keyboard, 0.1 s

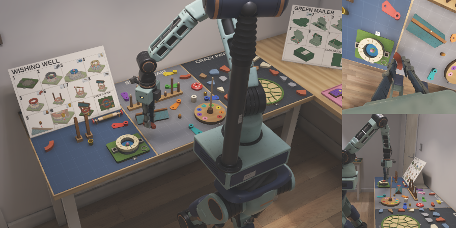R -89 1058 1291, 1 100 0, 45 0 89, 19. Base. Camera 1957, 0 62 78, 100 0 0

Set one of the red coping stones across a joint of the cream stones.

> a7 r2 s5 e4 x19
